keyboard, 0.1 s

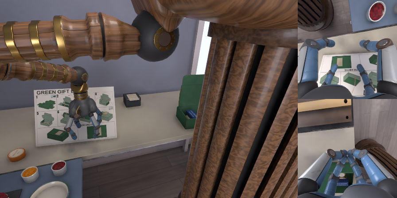R 646 491 1002, 0 100 0, -52 0 -85, 6, tips 0 -13 179, 13 0 179, 0 13 179, -13 0 179. L -293 512 678, 0 100 0, -59 0 -81, 109, tips 0 65 179, 65 0 178, 0 -64 179, -64 0 179. Base. Camera 632, 2 44 90, 100 -4 0

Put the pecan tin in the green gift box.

R> x2 L> a23 s7 e1
